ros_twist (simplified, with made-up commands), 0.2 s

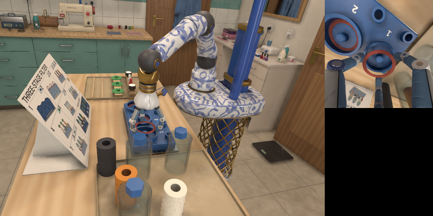R 479 391 88, 0 0 -100, -3 100 0, 76, tips 0 -45 147, 40 23 147, -40 22 147. Base. Camera 639 1057 552, -28 -83 -49, -96 27 9

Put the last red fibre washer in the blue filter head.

twist: {linear: {x: -0.014, y: 0.001, z: -0.042}, angular: {x: 0.00, y: 0.00, z: 0.00}}
gripper: {position: 0.061}
thumb: {thumb_x: 0.000, thumb_y: 0.000, thumb_z: 0.000}
index: {index_x: 0.000, index_y: 0.000, index_z: 0.000}
middle: {middle_x: 0.000, middle_y: 0.000, middle_z: 0.000}
cmd_vel: {linear: {x: 0.000, y: 0.000}, angular: {z: 0.00}}
